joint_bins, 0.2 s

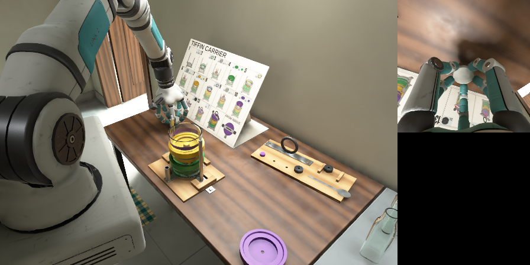R joints -55 60 76 -7 39 -11, 451 524 797, 11 2 -99, 31 95 5, 40, tips 0 -29 146, 26 -9 146, 16 22 146, -16 23 146, -27 -9 146. Torso joints 708. Base. Camera 133 -368 1384, 35 74 -57, 89 -45 -3

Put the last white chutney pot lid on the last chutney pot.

132 135 114 145 144 111 41 128 128 128 128 128 128 128 128 128 128 128 128 128 128 128 128 128 128 128
